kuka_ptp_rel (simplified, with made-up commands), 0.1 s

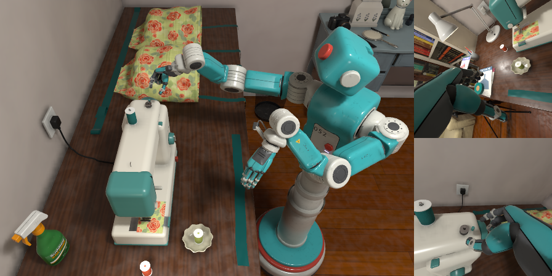R joints 87 59 -29 70 26 -95 78, 412 -445 351, 58 2 -81, 5 -100 2, 21, tips 10 9 82, 10 52 83, 4 29 49, -6 27 44, -14 25 39. L joints 86 -11 -36 76 19 -116 43, 414 -39 303, 0 0 -100, -100 0 0, 63, tips 10 8 81, 14 -69 82, 3 -70 83, -8 -70 80, -19 -69 68. Torso joints 336. Camera 843 225 987, -47 -48 -74, -72 70 0

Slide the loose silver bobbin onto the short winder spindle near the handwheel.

R: PTP_REL {A1 2.69, A2 -0.26, A3 -0.08, A4 0.13, A5 -0.55, A6 -2.32, A7 -1.41}
R: GRIP(21.8)
